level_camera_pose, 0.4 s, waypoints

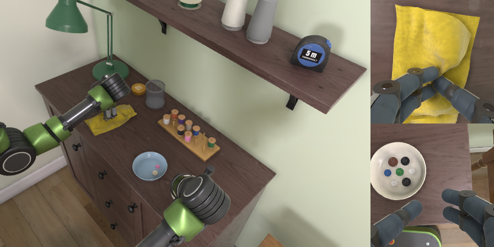R 86 701 381, 25 93 26, 73 -1 -68, 22, tips 0 -20 145, 12 19 147, -12 19 147. L -240 791 786, -9 99 11, -62 -14 77, 0, tips 0 9 146, 12 -1 147, -12 -2 147. Camera 823, 6 72 70, 100 -8 0
R522675345525593526573499432022t500500500i500500500m500500500 L440698446491599511438486577000t500500500i500500500m500500500

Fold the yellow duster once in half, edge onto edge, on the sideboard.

R522675345525593526573499432023t500499500 L441696446490599512438485577000t500489495i500508497m500509496
